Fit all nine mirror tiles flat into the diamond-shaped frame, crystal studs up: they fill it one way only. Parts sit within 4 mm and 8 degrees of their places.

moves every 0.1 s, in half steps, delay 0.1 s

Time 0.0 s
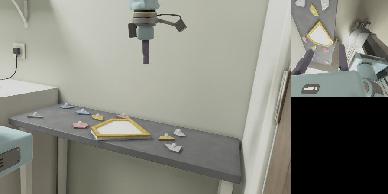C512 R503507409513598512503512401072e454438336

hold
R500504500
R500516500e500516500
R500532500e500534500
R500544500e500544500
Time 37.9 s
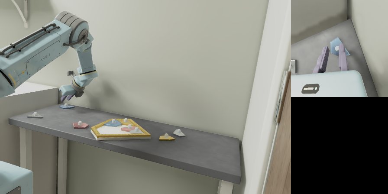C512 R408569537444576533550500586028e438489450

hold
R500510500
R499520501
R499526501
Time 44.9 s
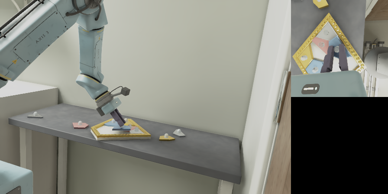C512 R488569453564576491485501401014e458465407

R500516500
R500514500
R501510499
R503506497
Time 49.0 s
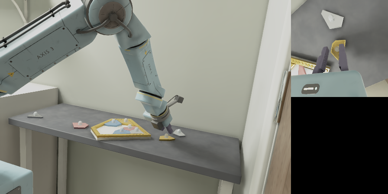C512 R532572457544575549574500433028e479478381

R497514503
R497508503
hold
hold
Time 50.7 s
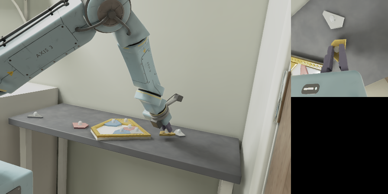C512 R531569458545575548573500432014e476475382

R465464502500526500500
R460482503500530500500
R456494505500534500500
R455500503500536500500
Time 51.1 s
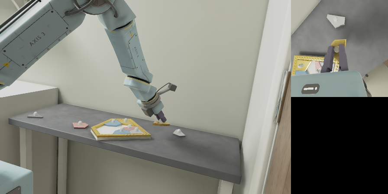C512 R524561458553575539559500420014e468467386

R453500505499536501500
R453500505499536501500e481492534
R452500503500534500500
R455500503500534500500
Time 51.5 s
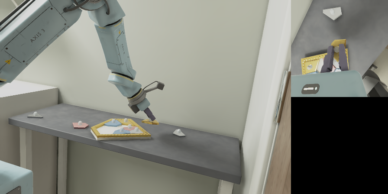C512 R514561459561576524535501407014e463465393

R453500505499536499500
R453500505499536499500
R453500505500534500500
R451500505500534500500
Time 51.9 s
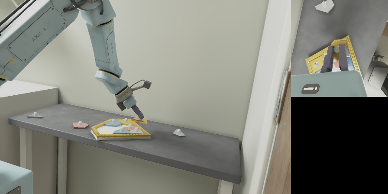C512 R504561460566575507510500400014e459464401

R452500506500536500500
R453500505500536500500e491508535
R452500503499536501500
R452500503499534501500
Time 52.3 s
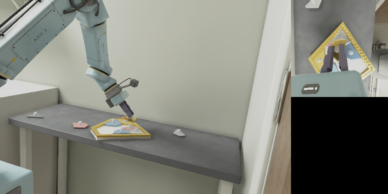C512 R493561461565575490483501401014e455465410

R451502508500534500500
R459506505500530500500
R466512506500526500500
R475520503500520500500
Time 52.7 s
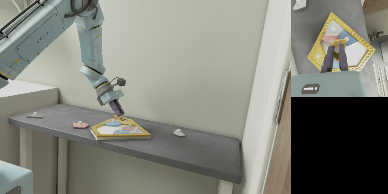C512 R483562462560576474460501409014e452466417

R483522503500512500500
R492514500500506500500
hold
R500500500
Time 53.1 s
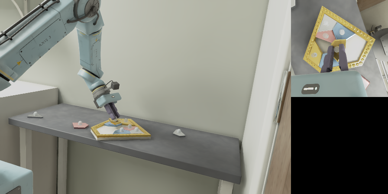C512 R479566463557576468450501413014e453470421

hold
R500502500
R497510500
R496520499
R496522499e513516507
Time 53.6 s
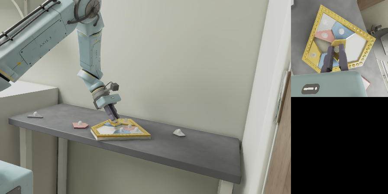C512 R479567463557576468450501413014e453470422

R499520499
R503516500
R503512500
R504510501
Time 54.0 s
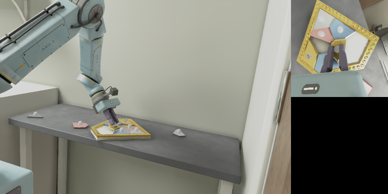C512 R479571462557576468450501413014e455473423

R503508503
hold
hold
hold
R501500499500500500510
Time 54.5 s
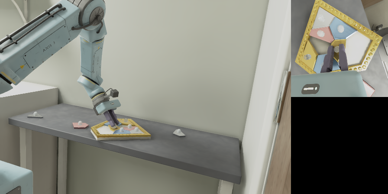C512 R479573463557576468450501413014e456474424

hold
hold
hold
R500492500
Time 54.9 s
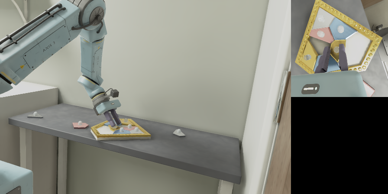C512 R479573463557576468450501413024e456474424

R497478497
R489466500500498500504
R475460506500492500500
R458462512500482500500
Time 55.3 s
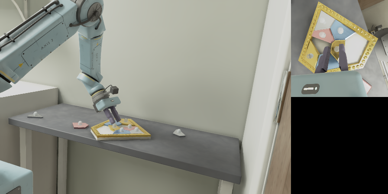C512 R478568462557576468450501413025e454471422

R438472512500474500500e466472492
R421488515500470500500e466480503
R410506518500466500500e466490517
R410518518500466500500e471498524
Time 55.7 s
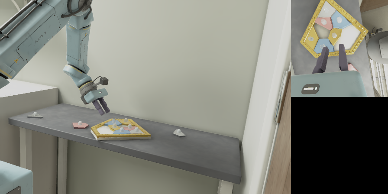C512 R465563465562576479467501406028e446465421

R418522515500470500500e475506529
R438524512499476501500
R456524508499482501500
R476520505500490500500
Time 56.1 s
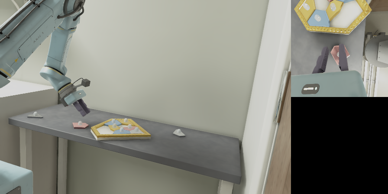C512 R448567469565576493489501401028e441466427

R490510502
hold
hold
R500512500
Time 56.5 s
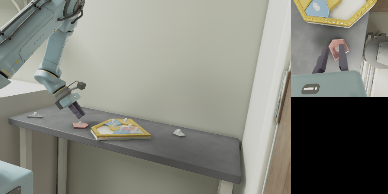C512 R445569469565576496493501400028e440467429

R499524499
R499526499
R499522501
R500516503
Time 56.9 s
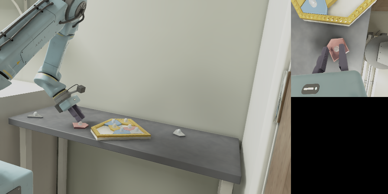C512 R444573469565576496493501400028e441470432

R501510504
hold
hold
R500500500500500500472
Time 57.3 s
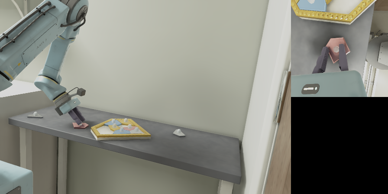C512 R445576469565576496493501400028e441472434

hold
hold
hold
hold
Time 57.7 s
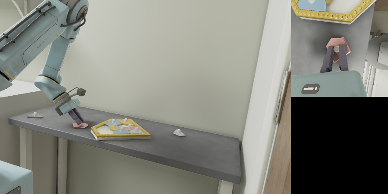C512 R445576469565576496493500400015e441472434

hold
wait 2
R500482500
R501464499
R513450490e498466456
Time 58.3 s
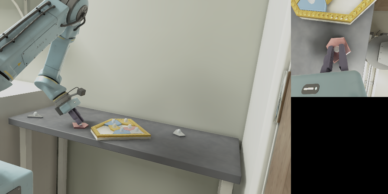C512 R445575470565576496493500400015e441471433

R528448483500498500500
R548454471500496500500
R560464461500496500500
R574480452500496500500
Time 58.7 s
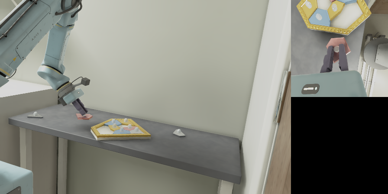C512 R450564466565576497495501400015e440462422

R579494451500494500500e523482442
R573506457500494500500e529492453
R560512461500496500500e526498467
R544518473
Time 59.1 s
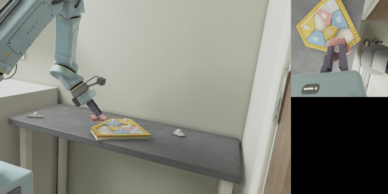C512 R466562456565576499499500400015e445458409

R529520481500498500500
R515514490
hold
R499500501
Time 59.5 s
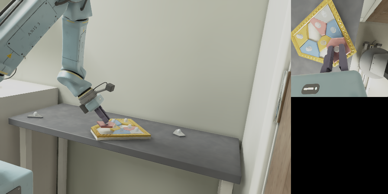C512 R474566451565576500500500400015e449459407

hold
R499502501
R499510501
R499518501
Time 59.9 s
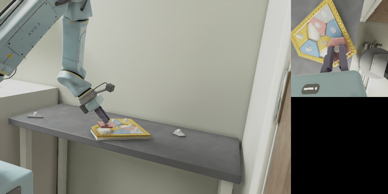C512 R473566452565576500500500400015e449459407

R500520500
R501518499
R500514500
R499510501
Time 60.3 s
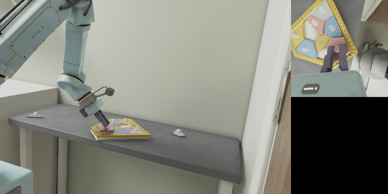C512 R473570452565576500500500400015e451462410

R500508500
R500508500
R500508500
R500506500
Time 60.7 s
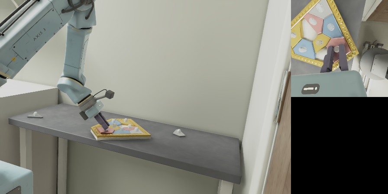C512 R473572452565576500500500400015e452464411

hold
hold
hold
R500500500500500500510
R500500500500500500509
